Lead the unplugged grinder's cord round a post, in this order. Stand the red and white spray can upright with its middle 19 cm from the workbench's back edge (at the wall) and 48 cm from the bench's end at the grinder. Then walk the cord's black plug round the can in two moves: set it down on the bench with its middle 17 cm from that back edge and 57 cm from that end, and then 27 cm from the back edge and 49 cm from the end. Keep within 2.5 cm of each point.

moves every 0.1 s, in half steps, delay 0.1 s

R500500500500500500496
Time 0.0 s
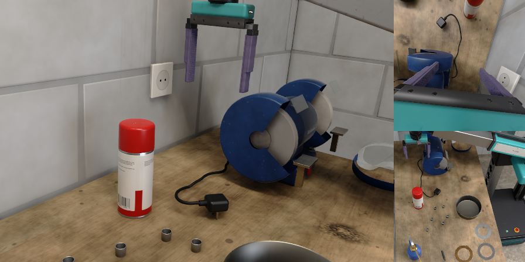C518 R515546459500600500416500555128e534482444

R488500485499504502500
R473500463497510501491
R454500439497516503500
R441500423496520505485
R435500415494524506500
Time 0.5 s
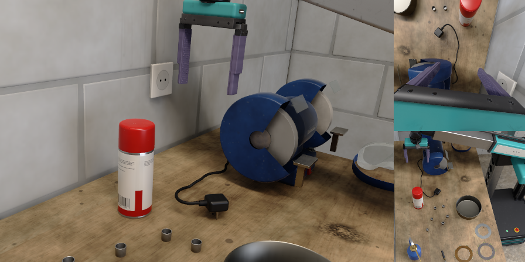C518 R508546450498600498421499561113e530482439

R434500412494524506495
R434502412494524504500
R434502412494524504494
R435502415494524506500
R438500420495522507500
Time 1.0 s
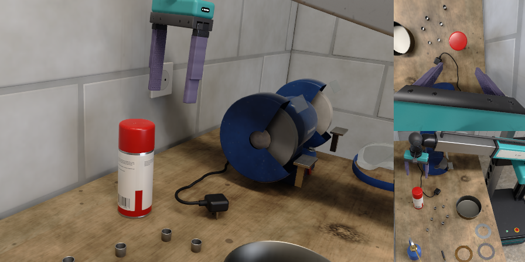C518 R491546427493600495437500577102e518483421

R448500432496518505500
R460500447496514505500
R476500468497508503500
R491500488497504501497
R499500497498500499497
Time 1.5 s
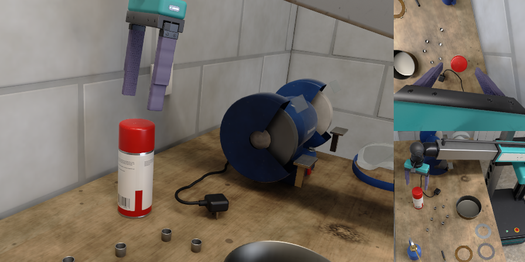C518 R480546413488599493448500585102e510483409

R500500500500500500497
R500500500
hold
hold
R498524499
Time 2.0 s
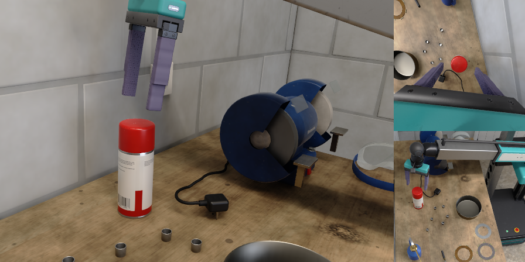C518 R480546413488599493448500585099e510483409

R497552497
R495576496500498500497
R495584496
R496582494
R493572495
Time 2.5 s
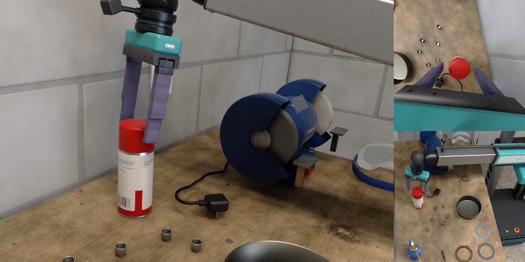C518 R479563413488599493447500585097e509496408

R493558495500500500492
R495544496
R497522497
hold
R500500500
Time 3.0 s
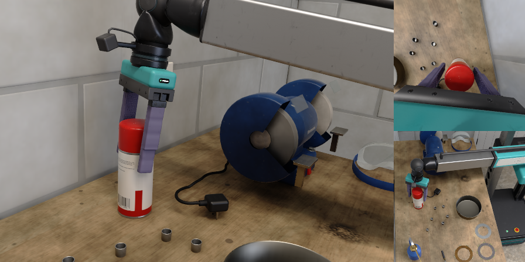C518 R478574412488599492447500585088e508508407

R500500500500500500460
R500500500500500500460
R500500500500500500460
R500500500500500500490
R500500500500500500490
R500500500500500500490
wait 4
R504476501
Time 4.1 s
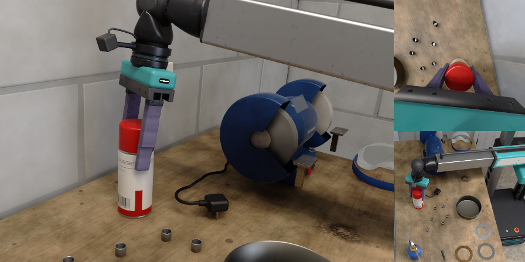C518 R478574412488599492447500585065e508508407

R509454505
R523440513
R540442523
R565460537
R584476550
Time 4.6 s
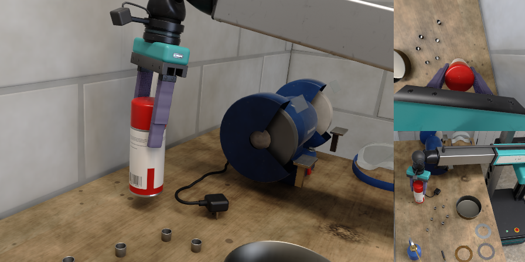C518 R484563416488599493447500585065e513499409

R595494554
R595504554
R584518545
R565530537
R542540524
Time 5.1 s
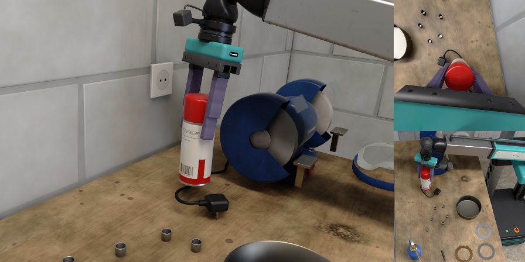C518 R507564428488599492447500585065e535499420

R522544515
R509536505
R499524504
R488512509
R478502513
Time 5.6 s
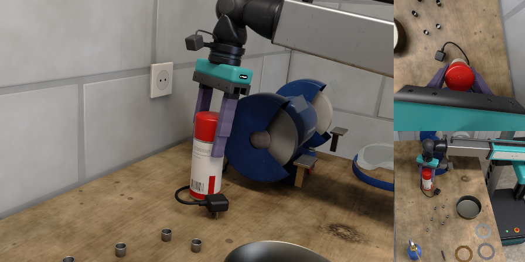C518 R511574432488599492447500585065e540508423

R472498518
R470496517
R478498513
R486500508
R494500504
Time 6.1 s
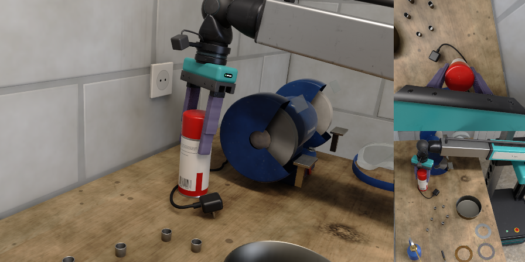C518 R505574436489599492447501585065e534508427

hold
hold
hold
hold
hold
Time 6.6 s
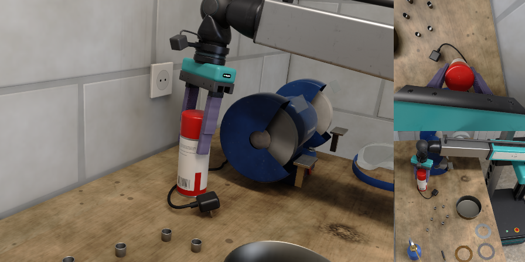C518 R504574436489599492447500585065e533508428

R498500499500500500523
hold
hold
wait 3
R502490501
R506466502
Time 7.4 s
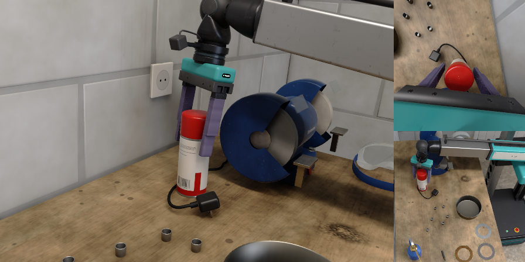C518 R504574436488599492447500585088e533508428

R509438505
R511414506
R510406502500502500497
R511414487503506499500
R512438466508512496500
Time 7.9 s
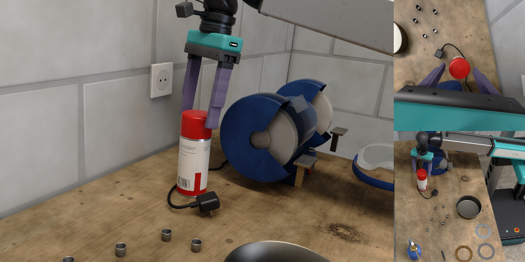C518 R506557437488599493447500585088e535494428

R512474438512520491500
R508504420515526488483
R507520411517530487500
R509524412517530487492
R510526414517530487500
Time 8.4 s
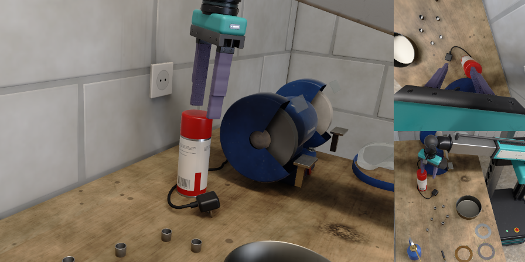C518 R509552421495600505464494593070e534488406

R509536429515526488495
R510560455512520491500
R509580486508514495500
R507588509503510497500
R505582521501506498500
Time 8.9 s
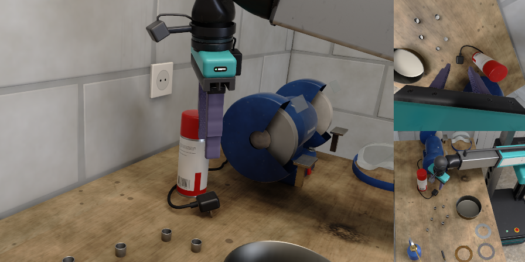C518 R511565406506598518484483597057e530501385

R505564521
R502542511502502501497
R501518504
hold
hold
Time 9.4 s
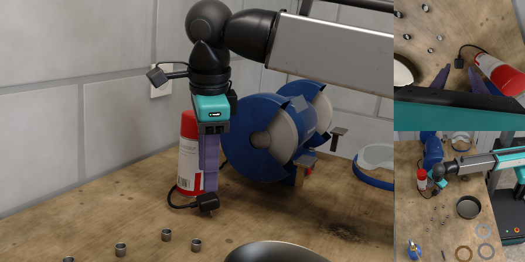C518 R512579410508598519487482598057e530514388

hold
hold
hold
R503522503499490497500
R504546506499482497500
R504556508501484498500
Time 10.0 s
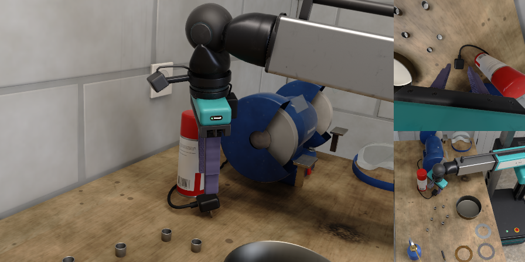C518 R513582410508598519483483597054e530515388

R504552508500492500500
R504546508
R504540508
R501522504
hold
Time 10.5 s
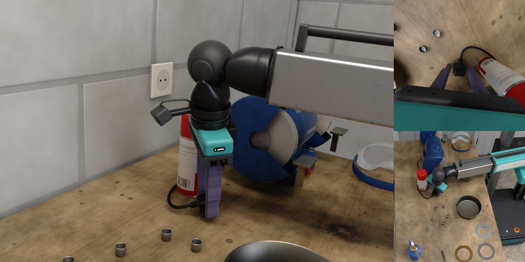C518 R514595412507598519477483596054e532526390

R500500500
R500500500500500500460
R500500500500500500460
R500500500500500500460
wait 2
R500500500500500500460
R500500500500500500490
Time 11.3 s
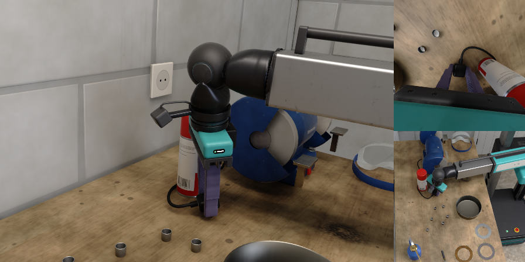C518 R514595413507598519477483596038e532527390

R500500500500500500490
R500500500500500500490
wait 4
R489476500500502500500
R472456500500508500500
R444456503502520501500
R423472506502530501500
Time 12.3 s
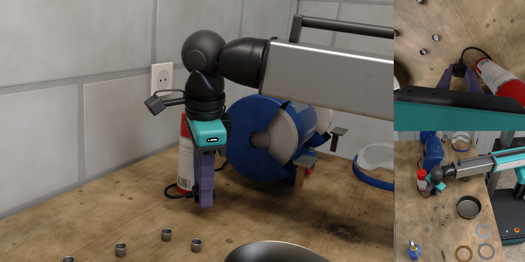C518 R510589413507598518481483597038e529523391

R422490510500536500500
R433500514500538500500
R446508519500538500500
R456514520500538500500
R465522519499532502500
